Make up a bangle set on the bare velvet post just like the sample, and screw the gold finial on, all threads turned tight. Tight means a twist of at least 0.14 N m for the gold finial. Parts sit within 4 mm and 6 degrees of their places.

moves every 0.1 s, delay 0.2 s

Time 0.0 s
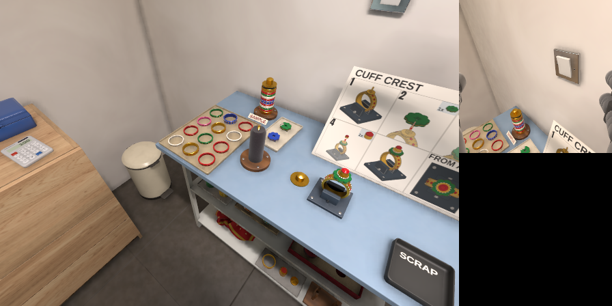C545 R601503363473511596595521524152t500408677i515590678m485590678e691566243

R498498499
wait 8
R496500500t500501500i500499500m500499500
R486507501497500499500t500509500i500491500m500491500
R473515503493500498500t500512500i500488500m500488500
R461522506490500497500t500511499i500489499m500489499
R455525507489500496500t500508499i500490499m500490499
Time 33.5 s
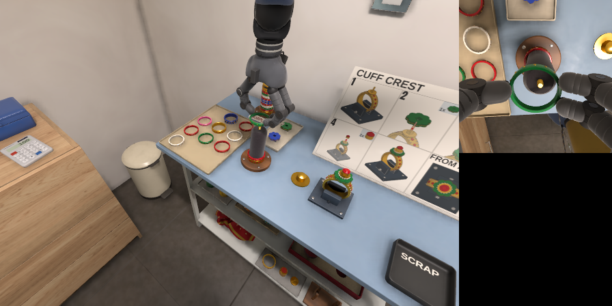C545 R522590375500600500571500429047t500464661i515532660m485534661e606466315

R499499499
R500501499
R500508498501500501500
R500515497501500503500
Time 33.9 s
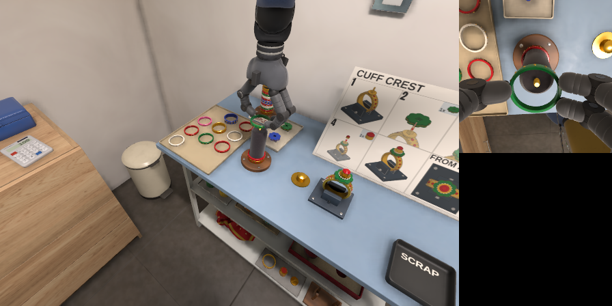C545 R522590375500600499571499429047t500464661i515532660m485534661e606465314

R500519498
R499519499
R498521500501500500500
R498525499
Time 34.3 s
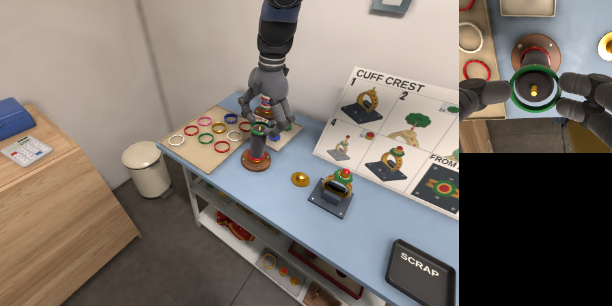C545 R522597374497600500571502429047t500464661i515532660m485534661e610469316

R499535499e501520515
R500543499t500509496i500492496m500494498e499524518
R500540499t500503499i500497499m500498500
R499530499t500499500i500501500m500501501
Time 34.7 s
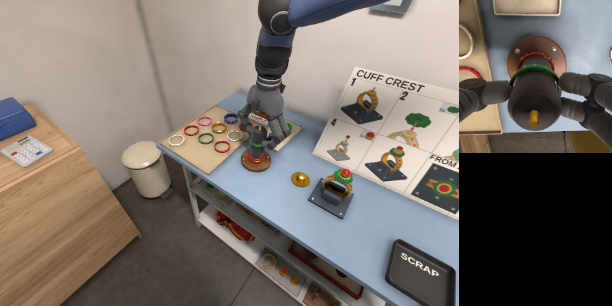C545 R522611374497600500571502429047t500464661i515532660m485534661e610476321

R499515499t500498503i500502502m500502504
R499504499t500496506i500504504m500503505
Rt500495507i500505506m500501505
Rm500503506
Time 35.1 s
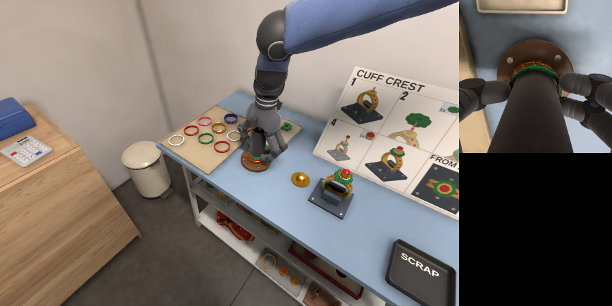C545 R522622374497600500571502429050t500462663i515534661m485535663e610484326

Rt500498503
Rt500497502i500502504m500502502
R498499500t500500499i500502503m500501499
R497499500m500501499
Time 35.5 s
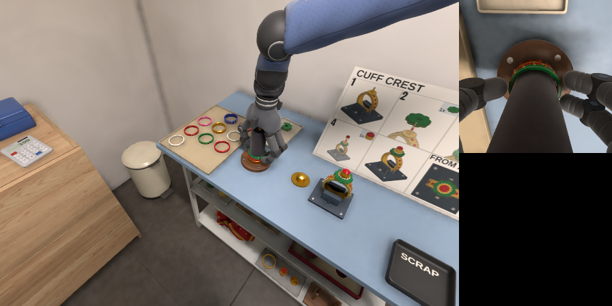C545 R522622374497600501571502429058t500457669i515538666m485539670e610484326

hold
hold
hold
Re503506502
Re508516505
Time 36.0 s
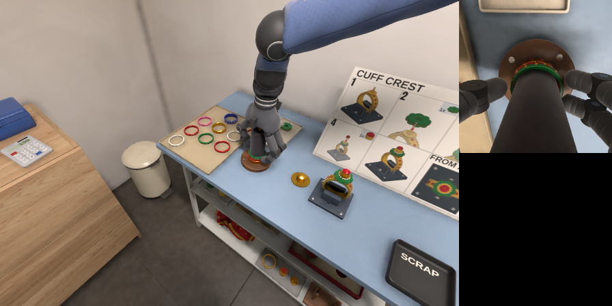C545 R522622374497600501571502429060t500458668i515540669m485540669e609484327

Re513523507
Re514527508
Re513527508
Re512527507
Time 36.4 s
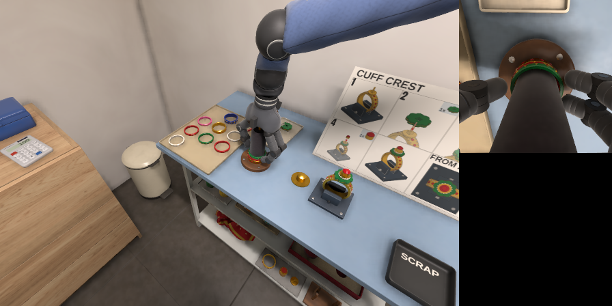C545 R522621374497600501571502429060t500458668i515540669m485540669e612489328

Re510527507
R499493499500499499500t500501499i500499500e508520505
R499479500500497499500t500504499i500497500m500498500e503496497
R498466499500496500500t500501499i500499500m500499500e494467487
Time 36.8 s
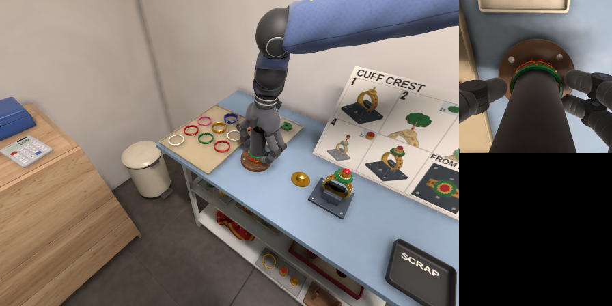C545 R521621374497600501571503429059t500458668i515540669m485540669e618499331

R498457499500495500500t500503499i500498499m500497499e492456481
R499452499500494500500t500506499i500496499m500495499
R499450500500494500500t500508498i500494498m500494498
R496449501499493499500i500496499m500496499
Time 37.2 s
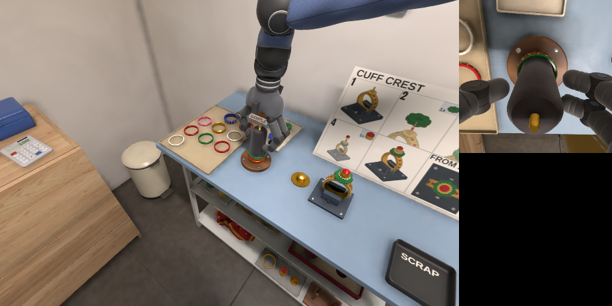C545 R521606374497600501575503434054t500461667i515538668m485538669e617489326

R480460506499490499500t500494500i500504500m500504499
R461476511500488499500i500505500e462484509
R451493515500487499500e452492517
R448504516500486499500e450499521
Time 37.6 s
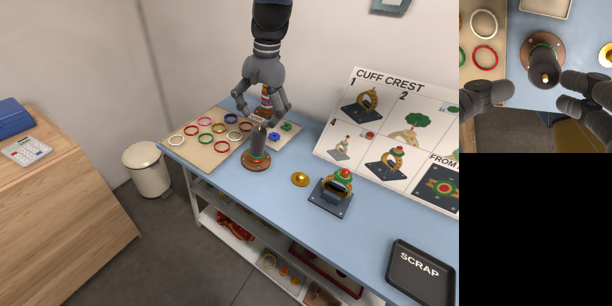C545 R516588376497600500583502444049t500464665i515536667m485536667e612478321

R449513516500486500500e452507523
R451518515500487500500e453510522
R452522514501487500500
R452523515501486500500
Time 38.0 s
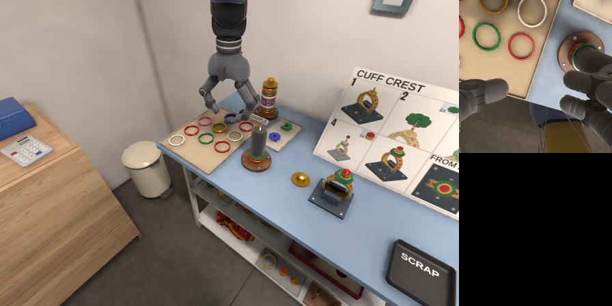C545 R496591383499600499593500462057t500459666i515539667m485539667e591476329

R452523515501486500500
R452524515501487500500
R453524514502487500500
R454524514502487500500e454524514
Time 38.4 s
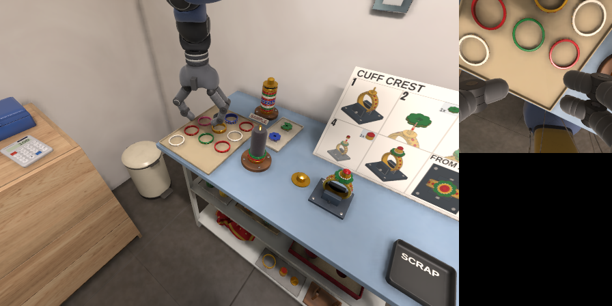C545 R476601390500600498598500482057t500459666i515539667m485539667e570481337

R455526514501487500500
R459529513501487500500
R471528509502489500500
R484525504502492501500
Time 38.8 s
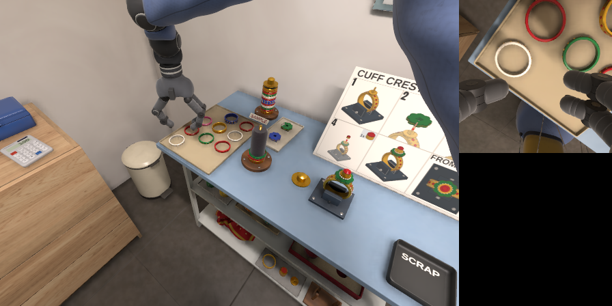C545 R456612396501600498600499501057t500459666i515539667m485539667e549490342

R494514502501495501500
hold
hold
hold
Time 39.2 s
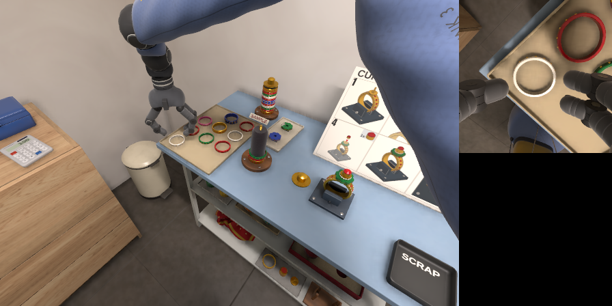C545 R450621398501600499599499512057t500459666i515539667m485539667e539496344

hold
hold
R501500498
hold
hold
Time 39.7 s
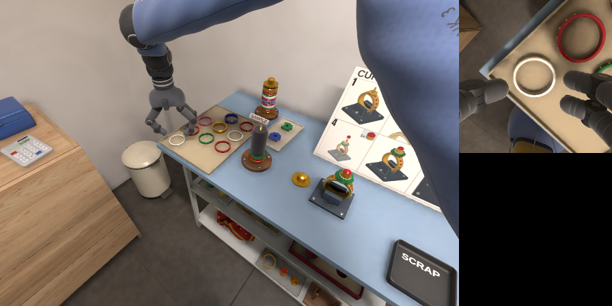C545 R450621398501600500599499512057t500459666i515539667m485539667e539496345

hold
R499510499
R498520500
R498522500
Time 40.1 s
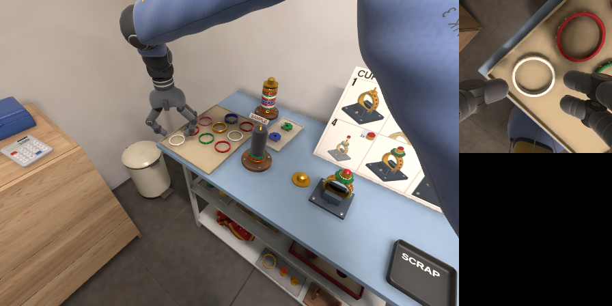C545 R450621398501600500599499512057t500459666i515539667m485539667e539496345

R499516500
R500509499
hold
Rt500504495i500496493m500495493
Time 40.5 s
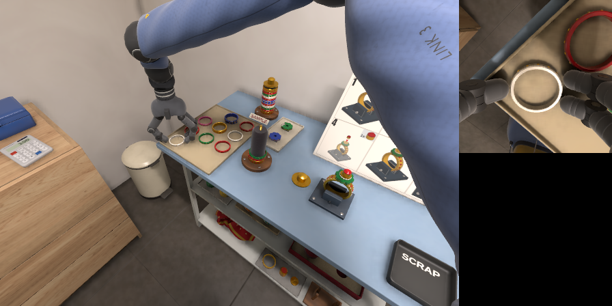C545 R449630398501600499599499512056t500460665i515539667m485539667e538501347

Rt500505494
Ri500496495m500496495
Rt500502502i500499501m500498501
hold
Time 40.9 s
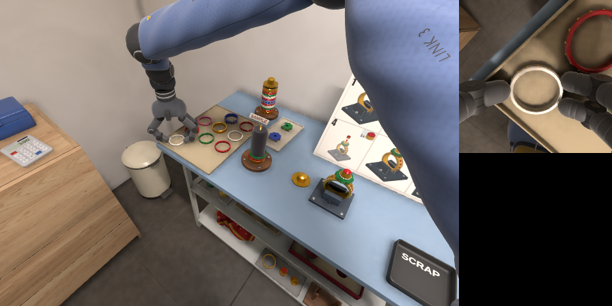C545 R450630398500600499599500512050t500463661i515535661m485536661e539502347

R500497499t500502501i500498500m500497500
R500497499
R500496499t500503498i500498498m500497498
R501489499i500498498m500497498
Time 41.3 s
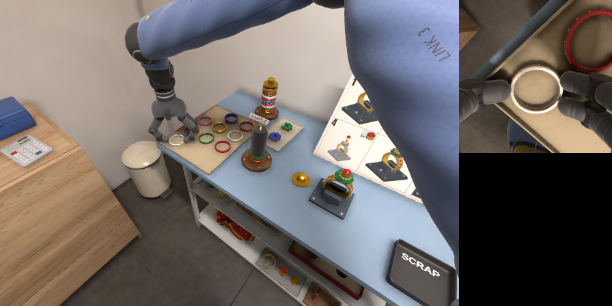C545 R450630398501600500599499512049t500463662i515534662m485536663e538502347

R502478499501501500500
R510470495500504500500t500503497m500497498
R525468490500509500500i500498499
R538469487500512500500t500504498
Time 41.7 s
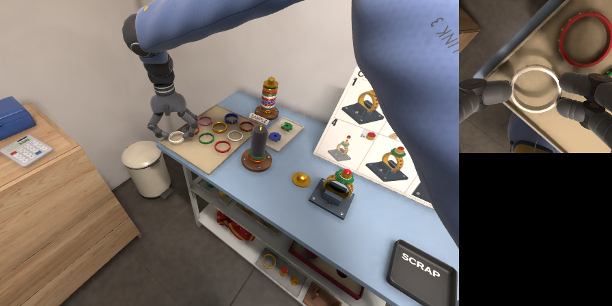C545 R451624398501600500599499510047t500464661i515533660m485534661e539499346

R543470485500514500500t500505498i500497499m500496499
R544472485499515500500i500496499m500495499
R544472485499516500500t500506498i500496498
R544473485499515500500i500495498
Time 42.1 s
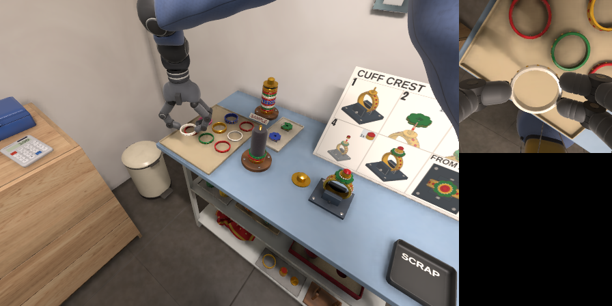C545 R466611393501600501600500492047t500464660i515533660m485534661e555490343

R544472484499515499500t500507497m500494498
R544473485499515499500t500508497i500494498
R543472485499515499500e537476478
R544475485499516499500e534470473
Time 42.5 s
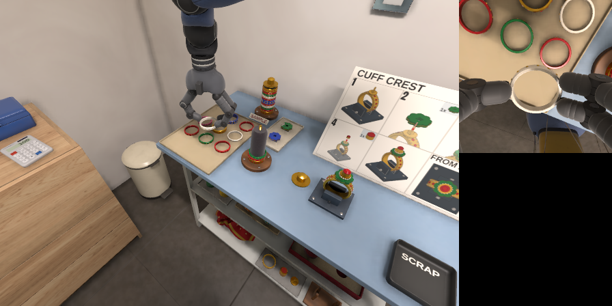C545 R485600386500600501595500470047t500464660i515533660m485534661e576484338

R545478484499516499500t500509497i500493497m500493498e538478474
R547486484499515500500e544493479
R549494484499515500500t500510496i500492497m500492497e546501482
R544499485499514499500e540504485
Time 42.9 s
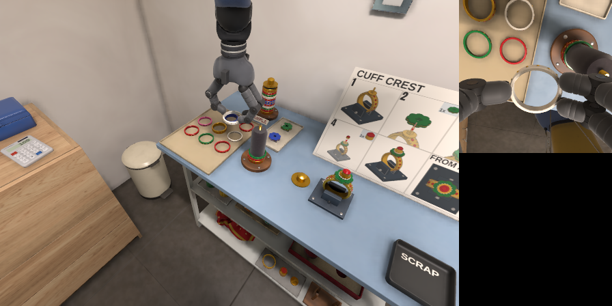C545 R504590380500600501586500449047t500464660i515533660m485534661e593474328

R533500488499511499500t500511496m500491497e530504488
R519500492499506499500
R507500496t500512495i500491496
hold
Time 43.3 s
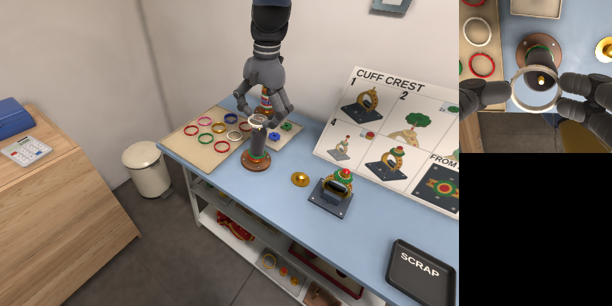C545 R521590374500600500575500434047t500464660i515532660m485534661e610475320

hold
hold
hold
hold
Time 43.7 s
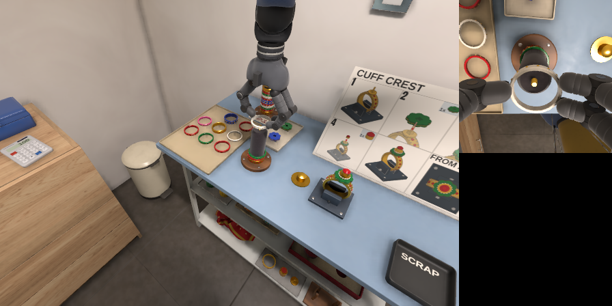C545 R522590374501600499575499434047t500464660i515533659m485534661e612475319

R498498500
R498498500500501500500
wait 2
R498506500499500503500
R498514500498500505500
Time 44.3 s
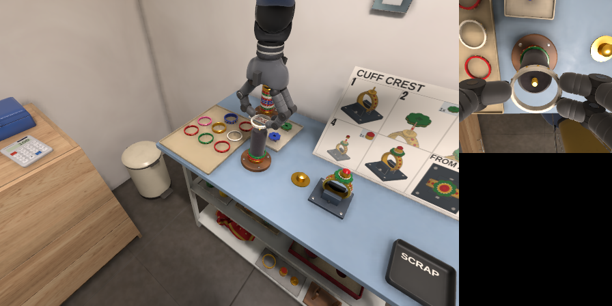C545 R522590374501600499574499433047t500464660i515533659m485534661e612475319

R500518500499500505500
R500518500
R498518499
R497522499
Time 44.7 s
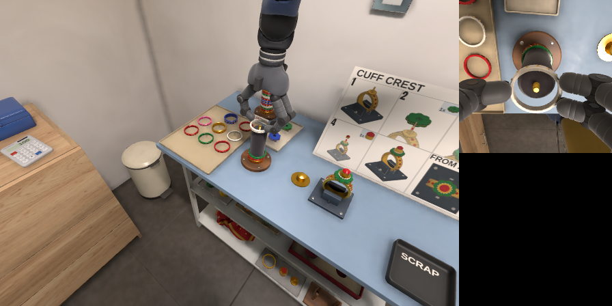C545 R522595374495600497574502433047t500464660i515533659m485534661e616480321

R499532499e501519511
R500541499t500509497i500492497m500493498e501524514
R499539499t500503499i500497499m500498499e501524514
R499529500t500499501i500501500m500501501e501521511
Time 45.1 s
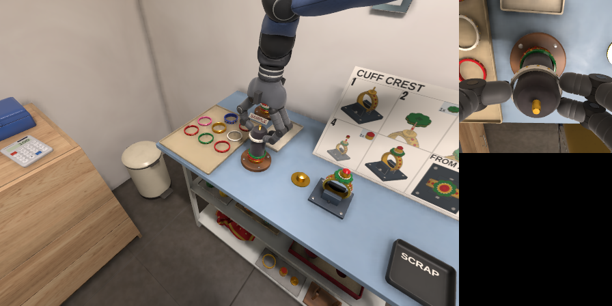C545 R522606374495600498574502433047t500464660i515533659m485534661e617486324

R499515499t500498503i500503502m500502504e501512505
R499505499t500497505i500504505m500503505
Rt500495507i500507509m500504507
Rt500497504i500505507m500503505
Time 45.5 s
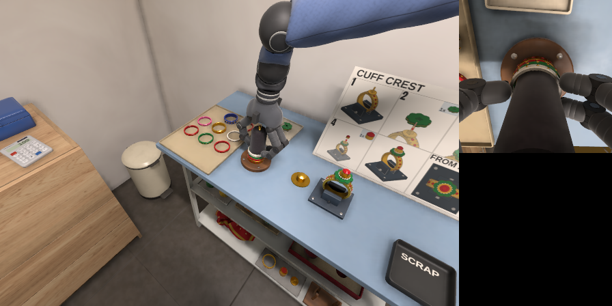C545 R521619374495600497574502433049t500463661i515533660m485535662e617494328

Rt500498503
Rt500498501m500501501
R499496499t500502497i500499499m500499498
R499485499500502500500t500502497
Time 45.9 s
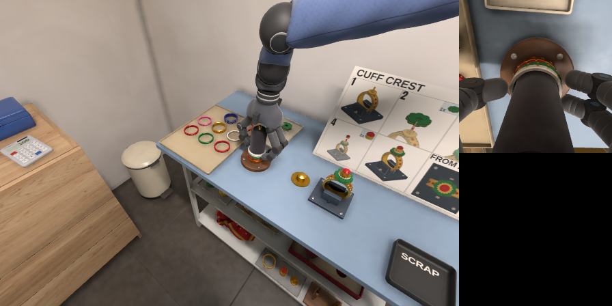C545 R522619374495600498574502433059t500459668i515540668m485540669e617494329

R499471499500504500500
R499458499500505499500t500500499
R498451499500506499500e498473485
R497447500500507499500e497472484
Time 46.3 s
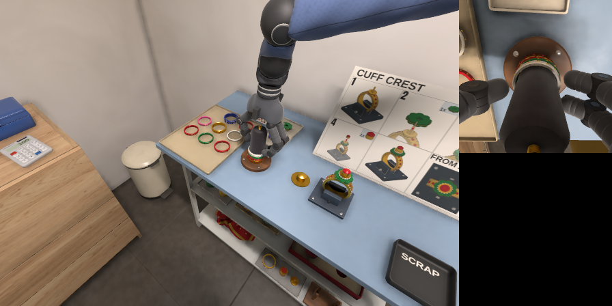C545 R522613374494600498572503431056t500460666i515539667m485539667e618491326

R495449501499509499500e494475487
R481463510499511499500e481484500
R466480520499513499500e466493514
R457495526500514499500e453493519
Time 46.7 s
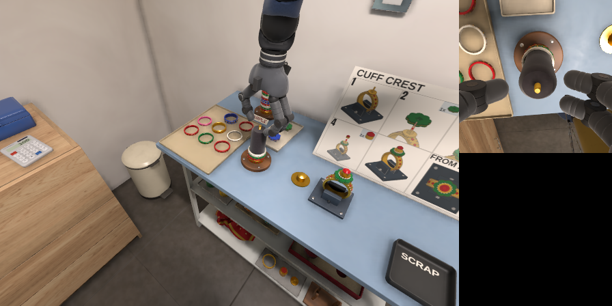C545 R521592375495600499564502424056t500460665i515539667m485539667e616479320

R455504527500515499500e448493518
R456512526501515499500e451503521
R458519525501515499500
R460522525501515499500
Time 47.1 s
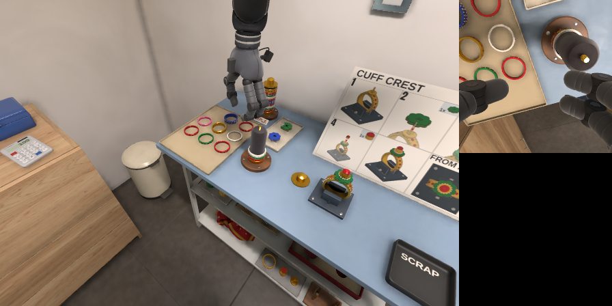C545 R505588385496600499547500412057t500460665i515539667m485539667e598475326

R460524525500515499500
R459525525501515499500
R459525524501515499500
R460524524501515499500
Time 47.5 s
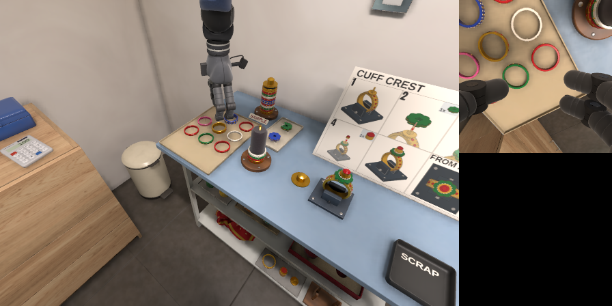C545 R489597396498600498527499404057t500460665i515539667m485539667e579483337

R461525524501515500500e454527516
R463527523501514499500
R466529520501514499500
R475528514501512500500
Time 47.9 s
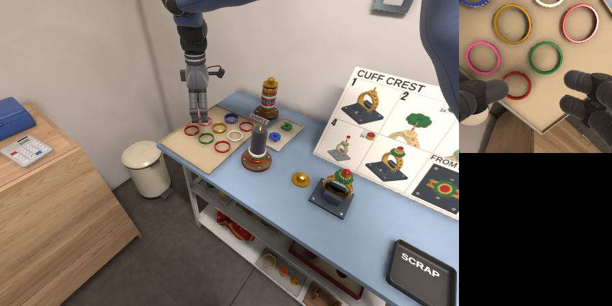C545 R472608407499600498504498400057t500460665i515539667m485539667e559494344

R487525508501509500500
R496514503
hold
hold
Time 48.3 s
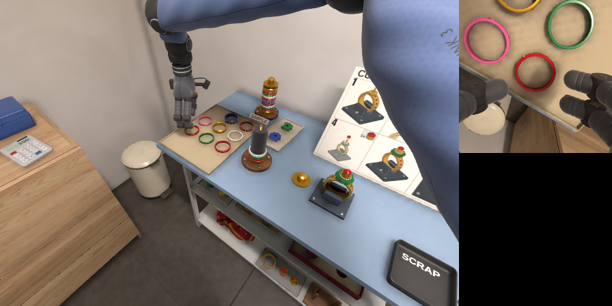C545 R462619413500600498487498401057t500460665i515539667m485539667e546505349

R500499498501500500500
hold
hold
hold
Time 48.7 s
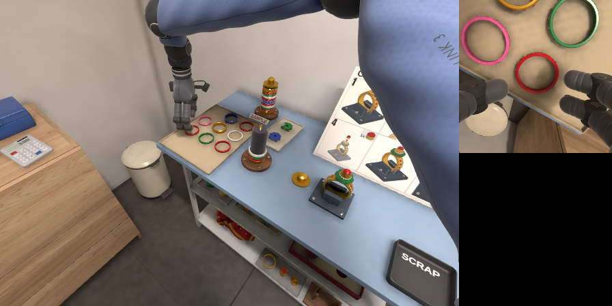C545 R461620413500600499486499401057t500460665i515539667m485539667e546506349

hold
R501499499
R502499499
hold
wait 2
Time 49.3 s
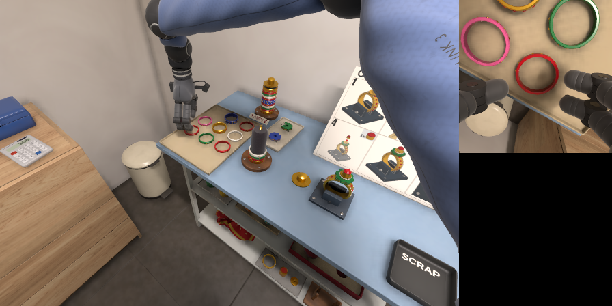C545 R462621413500600499486499401057t500460665i515539667m485539667e547506349

R501506498
R503514497
R503517497
R502514498
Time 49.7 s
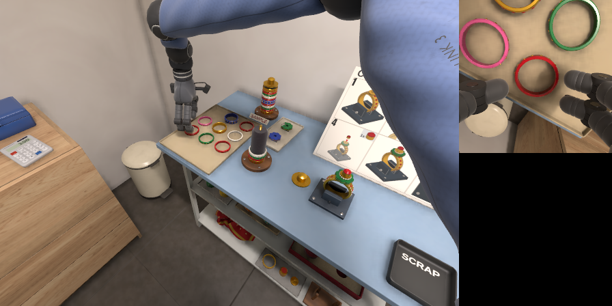C545 R462623413500600499486499401057t500460665i515539667m485539667e547506349

R500512498
R499510499
hold
R500502499t500501498i500496494m500496494
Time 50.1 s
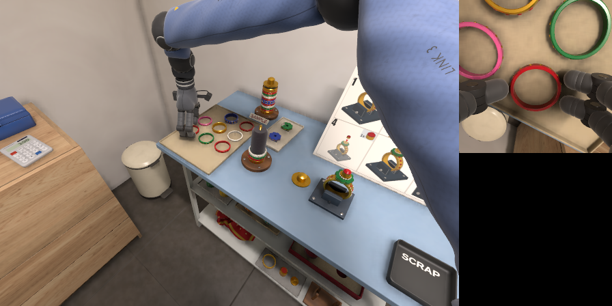C545 R463629413500600499486499401056t500460665i515539667m485539667e548510351

Rt500504494i500495493m500496493
Ri500495494m500496494
Rt500503499i500501501m500501501
Rt500501504i500500502m500498502
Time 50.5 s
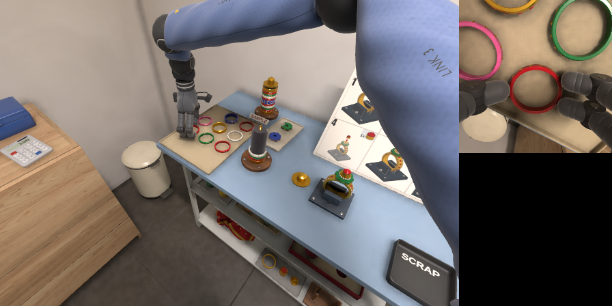C545 R463630413500600499486499401050t500462661i515535661m485535661e548511351

R500497499i500498500m500497500
R500497499t500501501m500496498
R500497499t500502498i500498497
R500494499t500503497i500498498m500497497
